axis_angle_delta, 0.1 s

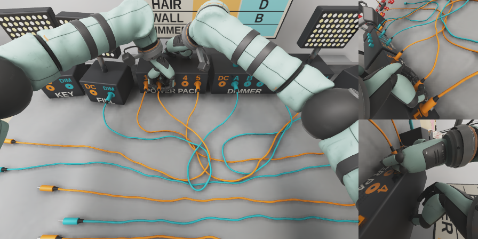R 745 -2 886, 56 -15 -82, 27 96 1, 8, tips 14 25 90, 14 54 92, 5 37 62. L 648 63 835, 2 34 -94, -1 94 34, 1, tips 19 -30 89, 16 -47 90, 6 -38 52. Base. Head 0 34. Camera 240 -1 1204, 61 0 -79, 0 -100 0

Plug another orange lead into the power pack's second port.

right position: 0.1 -0.1 0.0; rotation: -0.56 0.81 0.17 0.3; gripper: 1.5; thumb: 0.3 -0.5 0.1; index: 0.0 0.2 0.0; middle: 0.0 0.0 0.0
left position: 0.1 0.1 -0.1; rotation: 0.01 0.59 0.81 0.3; gripper: 0.0; thumb: 0.0 -0.2 -0.1; index: 0.0 0.4 -0.1; middle: 0.0 0.0 0.0
base: 0.0 0.0 0.0
head: -0.2 -0.2
